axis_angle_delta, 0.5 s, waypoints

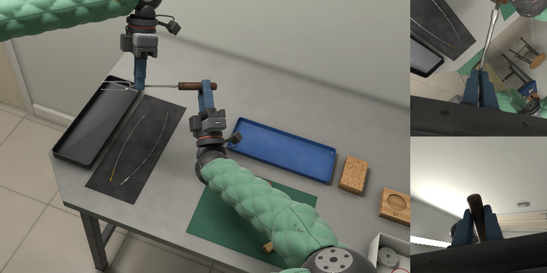R 836 -466 251, 83 29 48, 37 36 -85, 18. L 768 -319 289, -51 -6 -86, -75 -46 48, 5. Camera 55 -527 1018, 63 3 -78, 16 -98 9

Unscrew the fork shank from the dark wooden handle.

right position: -0.1 0.1 0.0; rotation: -0.22 -0.63 0.74 0.6; gripper: 0.0
left position: 0.2 0.1 -0.5; rotation: -0.42 0.88 0.20 54.8; gripper: 0.0
